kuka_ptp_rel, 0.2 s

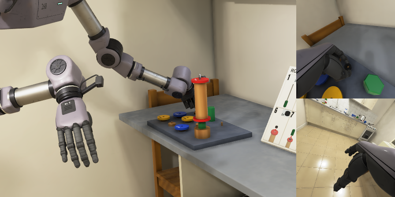R joints -27 7 129 -32 -81 81, 307 -393 229, 24 -2 -97, 28 -96 9, 96, tips 15 -12 123, 26 105 124, 5 106 125, -16 106 122, -40 102 103. L joints 13 24 46 -19 -49 116, 447 616 40, 33 3 -94, 19 -98 4, 9, tips 15 -29 124, 22 -63 126, 5 -43 71, -11 -40 63, -27 -38 57. Torso joints 790. Base. Camera 702 -1441 623, -22 95 -24, 97 21 -7

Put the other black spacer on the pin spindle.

L: PTP_REL {A1 -0.75, A2 0.31, A3 1.96, A4 0.77, A5 -1.22, A6 -0.52}
L: GRIP(0.0)
L: SET_middle({middle_x 0.0, middle_y -0.1, middle_z -2.7})
L: SET_ring({ring_x -0.1, ring_y -0.3, ring_z -2.7})
L: SET_little({little_x -0.1, little_y 0.0, little_z -1.6})
